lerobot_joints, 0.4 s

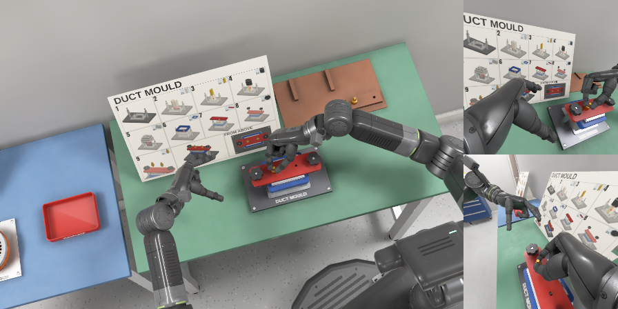R joints 39 24 -40 95 69 -61 25, 467 18 125, -31 60 -74, 88 48 3, 0, tips 16 37 124, 16 55 125, 6 45 63, -10 42 56, -22 42 51. L joints 46 43 -41 81 100 -57 8, 531 164 142, -26 -70 -67, -94 34 0, 96, tips 15 11 123, 24 -102 125, 6 -105 125, -10 -40 66, -21 -39 59. Torso joints 363. Base. Camera 27 275 1641, 33 -12 -94, -56 -82 -10
{"right_j1.pos": 39.1, "right_j2.pos": 23.5, "right_j3.pos": -40.1, "right_j4.pos": 95.4, "right_j5.pos": 69.0, "right_j6.pos": -61.2, "right_j7.pos": 25.2, "right_grip.pos": 0, "right_thumb_x.pos": 15.8, "right_thumb_y.pos": 36.9, "right_thumb_z.pos": 124.0, "right_index_x.pos": 16.2, "right_index_y.pos": 55.0, "right_index_z.pos": 125.2, "right_middle_x.pos": 6.2, "right_middle_y.pos": 45.0, "right_middle_z.pos": 62.9, "right_ring_x.pos": -9.8, "right_ring_y.pos": 42.5, "right_ring_z.pos": 56.5, "right_little_x.pos": -21.8, "right_little_y.pos": 41.7, "right_little_z.pos": 51.3, "left_j1.pos": 45.9, "left_j2.pos": 43.5, "left_j3.pos": -41.4, "left_j4.pos": 80.9, "left_j5.pos": 100.3, "left_j6.pos": -57.4, "left_j7.pos": 8.0, "left_grip.pos": 100, "left_thumb_x.pos": 14.9, "left_thumb_y.pos": 10.9, "left_thumb_z.pos": 123.4, "left_index_x.pos": 23.8, "left_index_y.pos": -102.4, "left_index_z.pos": 125.4, "left_middle_x.pos": 6.0, "left_middle_y.pos": -105.2, "left_middle_z.pos": 125.1, "left_ring_x.pos": -9.8, "left_ring_y.pos": -40.1, "left_ring_z.pos": 66.0, "left_little_x.pos": -20.9, "left_little_y.pos": -38.9, "left_little_z.pos": 59.5, "t1.pos": 363.4, "forward.pos": 0.0, "left.pos": 0.0, "turn_left.pos": 0.0}

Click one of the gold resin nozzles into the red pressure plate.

{"right_j1.pos": 39.2, "right_j2.pos": 23.5, "right_j3.pos": -40.1, "right_j4.pos": 95.6, "right_j5.pos": 69.0, "right_j6.pos": -61.3, "right_j7.pos": 25.4, "right_grip.pos": 0, "right_thumb_x.pos": 13.6, "right_thumb_y.pos": 42.9, "right_thumb_z.pos": 122.0, "right_index_x.pos": 17.1, "right_index_y.pos": 49.2, "right_index_z.pos": 123.3, "right_middle_x.pos": 6.2, "right_middle_y.pos": 45.0, "right_middle_z.pos": 64.9, "right_ring_x.pos": -9.8, "right_ring_y.pos": 42.4, "right_ring_z.pos": 57.5, "right_little_x.pos": -21.8, "right_little_y.pos": 41.7, "right_little_z.pos": 52.3, "left_j1.pos": 45.9, "left_j2.pos": 43.5, "left_j3.pos": -41.4, "left_j4.pos": 80.9, "left_j5.pos": 100.3, "left_j6.pos": -57.4, "left_j7.pos": 8.1, "left_grip.pos": 99, "left_thumb_x.pos": 15.0, "left_thumb_y.pos": 10.5, "left_thumb_z.pos": 124.1, "left_index_x.pos": 23.2, "left_index_y.pos": -103.8, "left_index_z.pos": 124.6, "left_middle_x.pos": 6.0, "left_middle_y.pos": -105.3, "left_middle_z.pos": 125.1, "left_ring_x.pos": -9.8, "left_ring_y.pos": -40.1, "left_ring_z.pos": 65.6, "left_little_x.pos": -20.6, "left_little_y.pos": -38.9, "left_little_z.pos": 59.5, "t1.pos": 363.4, "forward.pos": 0.0, "left.pos": 0.2, "turn_left.pos": 0.0}
